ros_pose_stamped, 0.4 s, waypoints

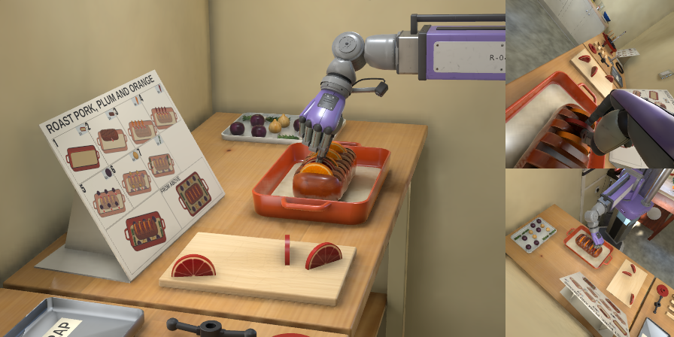R 545 248 94, 22 3 -98, -18 98 -1, 0, tips 15 38 121, 17 57 121, 7 32 73, -8 29 66, -17 31 59. Base. Camera -222 1684 648, 51 -79 -33, -84 -54 -2
pose: {position: {x: 0.5447, y: 0.2475, z: 0.0944}, orientation: {x: -0.090, y: 0.990, z: 0.007, w: 0.109}}
gripper: {position: 0.0000}
thumb: {thumb_x: 0.0148, thumb_y: 0.0382, thumb_z: 0.1214}
index: {index_x: 0.0166, index_y: 0.0567, index_z: 0.1211}
middle: {middle_x: 0.0067, middle_y: 0.0325, middle_z: 0.0728}
ring: {ring_x: -0.0077, ring_y: 0.0289, ring_z: 0.0659}
little: {little_x: -0.0168, little_y: 0.0307, little_z: 0.0586}
base: {forward: 0.0000, left: 0.0000, turn_left: 0.000}

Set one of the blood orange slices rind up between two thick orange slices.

pose: {position: {x: 0.5445, y: 0.2485, z: 0.0922}, orientation: {x: -0.092, y: 0.990, z: 0.006, w: 0.108}}
thumb: {thumb_x: 0.0148, thumb_y: 0.0372, thumb_z: 0.1215}
index: {index_x: 0.0166, index_y: 0.0579, index_z: 0.1212}
middle: {middle_x: 0.0066, middle_y: 0.0324, middle_z: 0.0730}
ring: {ring_x: -0.0087, ring_y: 0.0289, ring_z: 0.0659}
little: {little_x: -0.0167, little_y: 0.0308, little_z: 0.0576}
base: {forward: -0.0002, left: 0.0000, turn_left: 0.000}
